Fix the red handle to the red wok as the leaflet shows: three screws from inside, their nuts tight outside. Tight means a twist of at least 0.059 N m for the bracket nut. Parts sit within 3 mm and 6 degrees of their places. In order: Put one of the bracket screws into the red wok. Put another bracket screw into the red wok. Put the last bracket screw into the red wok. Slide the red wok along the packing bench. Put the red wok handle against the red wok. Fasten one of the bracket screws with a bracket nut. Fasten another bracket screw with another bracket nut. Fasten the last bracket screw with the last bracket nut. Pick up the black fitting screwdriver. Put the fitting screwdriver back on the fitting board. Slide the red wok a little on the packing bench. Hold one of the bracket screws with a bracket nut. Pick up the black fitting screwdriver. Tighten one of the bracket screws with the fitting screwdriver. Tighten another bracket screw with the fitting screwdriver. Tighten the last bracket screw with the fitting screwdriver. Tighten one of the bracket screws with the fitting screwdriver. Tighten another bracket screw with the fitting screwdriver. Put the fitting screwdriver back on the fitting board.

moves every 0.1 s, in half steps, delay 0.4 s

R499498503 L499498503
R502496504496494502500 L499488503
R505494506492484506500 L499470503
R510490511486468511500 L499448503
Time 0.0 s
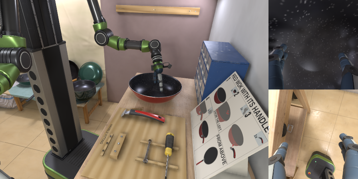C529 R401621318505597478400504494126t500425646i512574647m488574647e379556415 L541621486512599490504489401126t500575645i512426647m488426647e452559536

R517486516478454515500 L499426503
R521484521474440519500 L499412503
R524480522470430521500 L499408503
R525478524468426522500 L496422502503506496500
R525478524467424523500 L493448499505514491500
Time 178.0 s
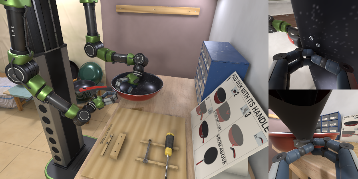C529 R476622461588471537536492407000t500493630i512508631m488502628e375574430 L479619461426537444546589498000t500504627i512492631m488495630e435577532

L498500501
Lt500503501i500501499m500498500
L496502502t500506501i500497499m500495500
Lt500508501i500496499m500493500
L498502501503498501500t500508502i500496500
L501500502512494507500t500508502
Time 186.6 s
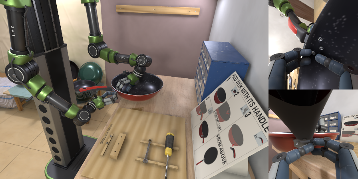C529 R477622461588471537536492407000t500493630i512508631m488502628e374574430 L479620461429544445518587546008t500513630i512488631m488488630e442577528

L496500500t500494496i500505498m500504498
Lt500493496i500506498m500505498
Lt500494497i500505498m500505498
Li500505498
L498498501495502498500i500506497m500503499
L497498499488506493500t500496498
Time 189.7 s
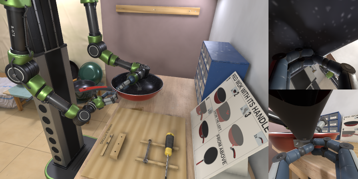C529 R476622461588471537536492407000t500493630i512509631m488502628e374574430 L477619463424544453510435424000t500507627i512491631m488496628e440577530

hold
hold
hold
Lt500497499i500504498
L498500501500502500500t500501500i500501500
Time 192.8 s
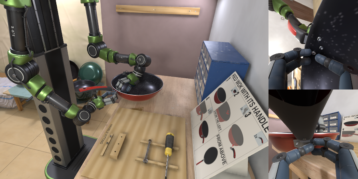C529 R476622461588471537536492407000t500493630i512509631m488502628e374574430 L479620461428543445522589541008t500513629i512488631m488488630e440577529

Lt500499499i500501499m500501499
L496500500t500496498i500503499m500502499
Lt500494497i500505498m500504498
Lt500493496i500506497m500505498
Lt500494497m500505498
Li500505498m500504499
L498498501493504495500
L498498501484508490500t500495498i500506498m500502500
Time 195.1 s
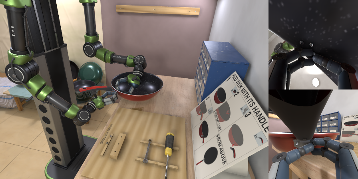C529 R476622461588471537536492407000t500493630i512509631m488502628e374574430 L478619461421534450560554442000t500508628i512491630m488497628e433577533

L495500504420540445500
L495502504420540445500
L495502504421538447500
L497502504426534452500
L497502504433530457500
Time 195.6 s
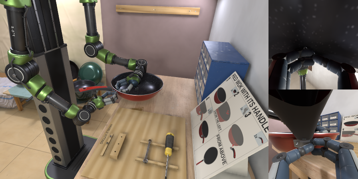C529 R476622461588471537536492407000t500493630i512509632m488502628e374574430 L477619462420540455546491411000t500507628i512491631m488497628e435577532

L498502501443524465500
L498500501455520471500
L498500501472514483500
L498500501485508492500
hold
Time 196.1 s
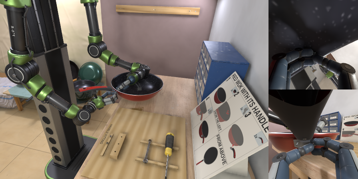C529 R476622461588471537536492407000t500493630i512509632m488502628e374574430 L477619463423543453510436424000t500507628i512491631m488497628e441577530

hold
hold
L497498499499500498500t500495497i500507497
Lt500498499i500502499
Lt500501500i500499500m500499500
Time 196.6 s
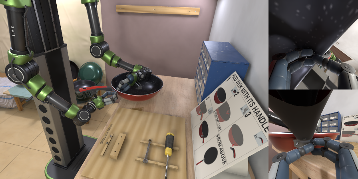C529 R476622461588471537536492407000t500493630i512509632m488502628e374574430 L477619463424543451495421439000t500507628i512491631m488497628e445577528

L500498500503498501500t500503500i500498500m500498500
L501498502516492510500t500504500i500496500m500496500
L503496501535484521500
L503496501558474538500t500503501i500499500m500494501
L502494499578464551500m500495502
L501496497589456559500t500502501m500496502
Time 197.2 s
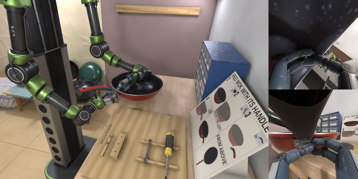C529 R476622461588471537536492407000t500493630i512509632m488502628e374574430 L477619463424543451494421439000t500507628i512490631m488496628e445577528

L503494496593452564500
L502496495594450566500
L502498495595448568500
L502498495592446567500
L503500496594444566500
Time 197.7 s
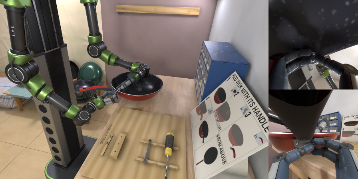C529 R476622461588471537536492407000t500493630i512509632m488502628e374574430 L477619463422543454519447417006t500512629i512487631m488490629e439577530

L503500496593444564500
L505500496594442561500
L505502497596442560500
L504502498597442558500
L504504498597444558500
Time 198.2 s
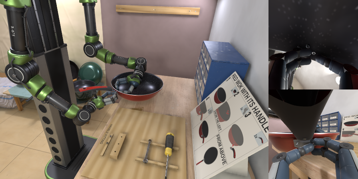C529 R476622461588471537536492407000t500493630i512509632m488502628e374574430 L478618462419536453557523421007t500513629i512488631m488489630e433577533

L504504498598446555500
L502504499592452553500
L499504498582458545500
L497504499557472530500
L497502499532486516500
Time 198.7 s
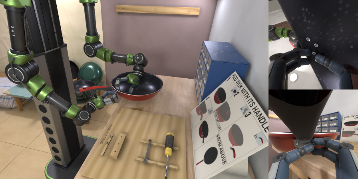C529 R476622461588471537536492407000t500493630i512509632m488502628e374574430 L478619462424536445552583482007t500513629i512488631m488489630e434577532

L498500501
Lm500499501
hold
hold
L496500502497502499500t500499500i500501499m500501500
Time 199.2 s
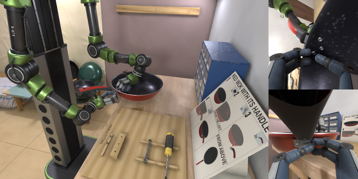C529 R476622461588471537536492407000t500493630i512509632m488502628e374574430 L479620461429544445519587545007t500513629i512488631m488489630e441577528

L496500500494502496500t500497499i500503499m500503499
Lt500494497i500505498m500504498
L496500502495502498500t500493496i500506497m500506497
Lt500494496i500506497
L498500501497502499500t500495498i500505498m500504499
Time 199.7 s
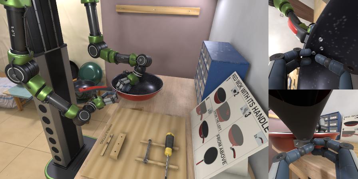C529 R476622461588471537536492407000t500493630i512509632m488502628e374574430 L479620461428544446519587546007t500512629i512488631m488489630e442577528

L498498501493504495500
L498498501484508490500i500506498m500502500
L497498499472514484500
L497498499460518477500t500495497i500507497m500502499
L497496499448526470500
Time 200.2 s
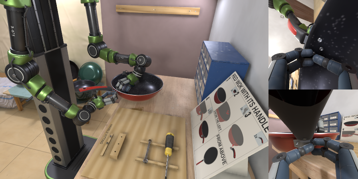C529 R476622461588471537536492407000t500493630i512509632m488502628e374574430 L478620461428543445520588543000t500508627i512491630m488495628e441577529

L497496499438532463500
L497496499429538459500m500501500
L496496500425540454500t500494497
L496496500421542451500
L496496500421544451500
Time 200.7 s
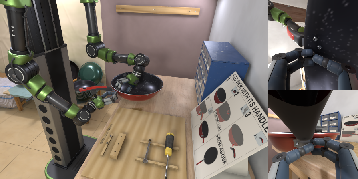C529 R476622461588471537536492407000t500493630i512509632m488502628e374574430 L478620461427540444537591517000t500508627i512491630m488497628e438577531

L496496500422546449500i500507496
Rt500505497i500489492 L494496501422546449500
L494496501421544447500
L495496503421544447500m500502499
L495496503422542444500
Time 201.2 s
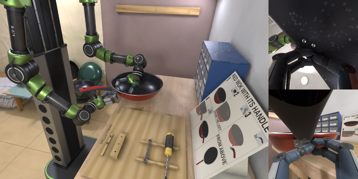C529 R476622461588471537536492407000t500493630i512509632m488502628e374574430 L478619461423535447558573464000t500508628i512491630m488497628e433577533

L495498503422542444500
L495498503422540444500
L495500504422540444500t500495497i500507497m500501500
L495500504420540445500t500496498i500506497m500499500
L497502504420538445500t500495497i500507497m500501500
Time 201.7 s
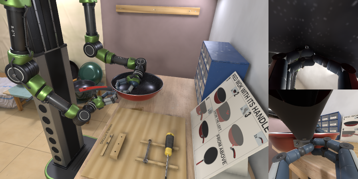C529 R476622461588471537536492407000t500493630i512509631m488502628e374574430 L477619462420537454554511416000t500508628i512491630m488498628e433577532

L497502504425534450500t500497499i500505498m500499501
L497502504433530457500m500499501
L498502501445526464500i500506497m500499500
L498500501456522473500t500496498
L498500501472514483500t500497498
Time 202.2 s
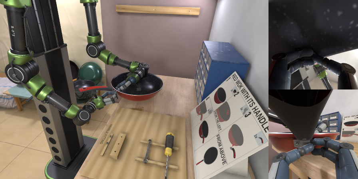C529 R476622461588471537536492407000t500493629i512509631m488502628e374574430 L477619463422543454521448417000t500508628i512491631m488497628e438577531

Lt500496498m500501500
Lt500496497i500508496m500502499
Lt500495497
Lt500494496i500509495m500502499
hold
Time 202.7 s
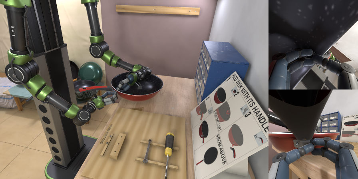C529 R476622461588471537536492407000t500493629i512509631m488502628e374574430 L477619463424543451496422438000t500507628i512490631m488496629e444577529

L497500499499500498500t500497498i500505498
Lt500501500i500501500m500499500
Lt500502500i500498500m500498500
Lt500503500i500497500m500496500
L500498500509496505500t500504500i500496500m500496500
L503496501523488516500t500504501i500498500m500494501
L504494503545478529500m500495502
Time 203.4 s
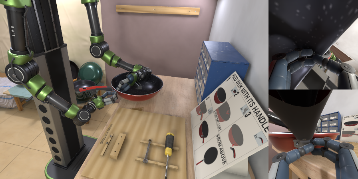C529 R476622461588471537536492407000t500493629i512509631m488502628e374574430 L477619463425543451495421439000t500507628i512490631m488497628e444577528

L503494501568468545500i500501500m500496502
L502494499585460557500m500497501
L501494497593454564500
L502496495594452566500
L502498495592450567500
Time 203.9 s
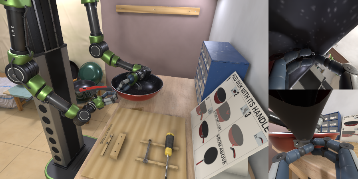C529 R476622461588471537536492407000t500493629i512509631m488502628e374574430 L477619463424544452503428431006t500512629i512487631m488491629e443577529

L502498495592446567500
L503498496592444567500
L503500496594444566500
L505500496593442564500
L505502496594442561500
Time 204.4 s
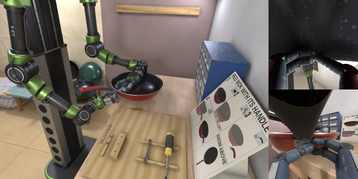C529 R476622461588471537536492407000t500493629i512509631m488502628e374574430 L477618463420539455546491411007t500513629i512488631m488488630e435577532

L504502498596442560500
L504502498597444558500
L504504498598444557500
L504504498595448554500
L500506500589454550500
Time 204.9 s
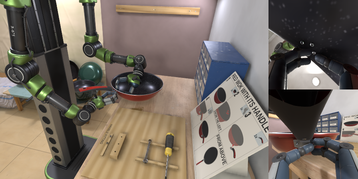C529 R476622461588471537536492407000t500493629i512509631m488502628e374574430 L478618462422534447560565453007t500513629i512488631m488488630e432577533

L499504498570466539500
L497502499544480523500
hold
L498500501
L498500501501500502500
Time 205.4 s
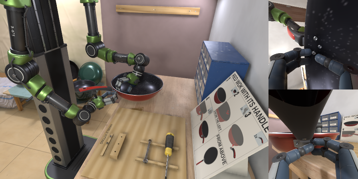C529 R476622461588471537536492407000t500493629i512509631m488502628e374574430 L479619461428541444531591527007t500513629i512488631m488488630e438577530

Rt500505498i500488491
hold
Li500501499
L496498502t500498499i500502499m500501500
Lt500497500i500504499m500503500
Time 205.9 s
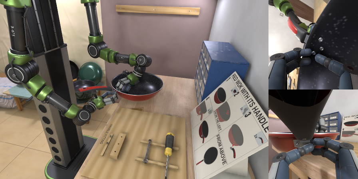C529 R476622461588471537536492407000t500493629i512509631m488502628e374574430 L479620461429544445518587546007t500513629i512488631m488488630e442577528

L495498503t500495500i500505500m500504500
L496500502m500504501
Lt500496500i500505500m500504500
L498500501499500498500t500500501i500500499m500505500
L498500501493504495500t500498498i500503498m500501499
L497500499485508492500t500495496i500505496m500502498
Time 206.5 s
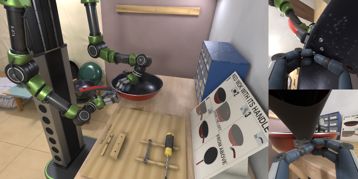C529 R476622461588471537536492407000t500493630i512508631m488502628e374574430 L478620461428544445518587546002t500510629i512491630m488490630e441577528

L497498499473512486500t500493495i500507496m500503497
L497498499464518480500t500494496i500506496m500502498
L497496499451524472500t500495497i500506497m500501500
L497496499441530466500m500499500
L497496499434534461500t500495497
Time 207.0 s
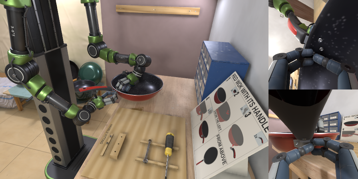C529 R476622461588471537536492407000t500493630i512508631m488502628e374574430 L478620461429544445520588544000t500508629i512492631m488495630e441577529

Ri500489493 L497496499428536457500t500494496i500506497m500501499
L497494499427538455500t500493496i500507497
L496494500426540453500i500507496m500502499
L496496500426542453500
L496496502426542452500
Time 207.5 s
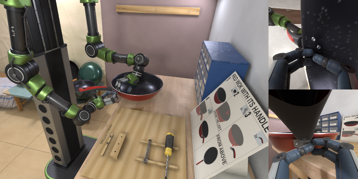C529 R476622461588471537536492407000t500493630i512508631m488502628e374574430 L478620461427539444539591512000t500508629i512492631m488496628e436577532

L496496502427542451500
L496496502427542451500
L496496502429540450500
L495498503428540448500
L495498503428538448500
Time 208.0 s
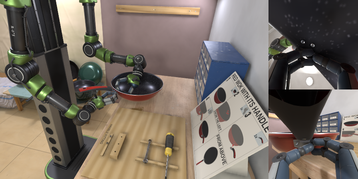C529 R476622461588471537536492407000t500493630i512508631m488502628e374574430 L478619461422534448559567456000t500508629i512492631m488497628e432577533

L495498504428538448500
L495500504428538448500
L495500504426538447500
L495502504424536448500
L497502504425534450500
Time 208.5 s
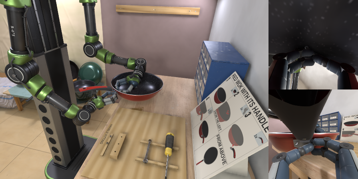C529 R476622461588471537536492407000t500492630i512508631m488502628e374574430 L477619462420537453555513417000t500507629i512492631m488497628e433577532

L497502504432532455500
L497502504438528459500
L498502501449524467500
L498500501458520473500
L498500501472512484500
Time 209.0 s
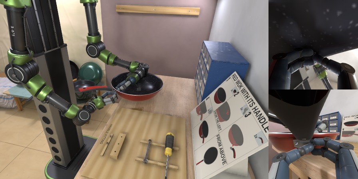C529 R476622461588471537536492407000t500492630i512508631m488502628e374574430 L477619463423543453521448417000t500507629i512491631m488497628e439577531

hold
Li500510495
L500500500499502498500
hold
hold
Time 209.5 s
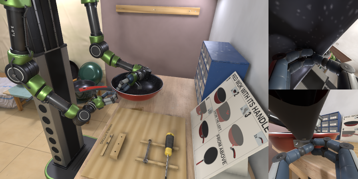C529 R476622461588471537536492407000t500492630i512508631m488502628e374574430 L477619463425543450494421440000t500507629i512491631m488497628e444577529

Lt500497498i500505498
Lt500499500i500501500m500501500
Lt500502500i500498500m500498500
L498498501503498501500t500503500i500497500m500497500
Rt500506497i500490494 L500496500516492510500t500505500i500495500m500495500
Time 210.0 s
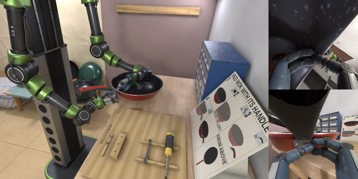C529 R476622461588471537536492407000t500492630i512508631m488502628e374574430 L477619463425543450492419441000t500507629i512491631m488497628e445577528

L501496502533484522500i500498499m500494501
L503496501558474537500m500495502
L502494499578464551500t500502500m500496502
L501494497589458561500t500501501
L503494496594452566500m500498501
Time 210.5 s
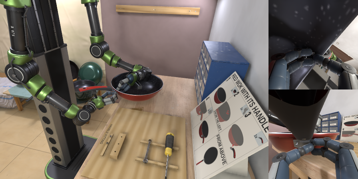C529 R476622461588471537536492407000t500492630i512508631m488502628e374574430 L477619463425544450494421439001t500510629i512488631m488494628e444577528

L503496496594450566500m500499501
L503498496592448567500
L502498495592446567500
L502500495592444567500
L505500496593444564500
